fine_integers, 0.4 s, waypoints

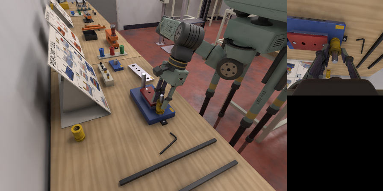R 619 41 89, 29 2 -96, -10 100 -1, 34. Base. Camera 870 406 477, -33 -69 -64, -91 41 3
61869,4071,8879,-1403,28434,92,3374,0,0,0

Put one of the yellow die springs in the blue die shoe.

61867,4069,8648,-1400,28433,79,2178,6,5,0
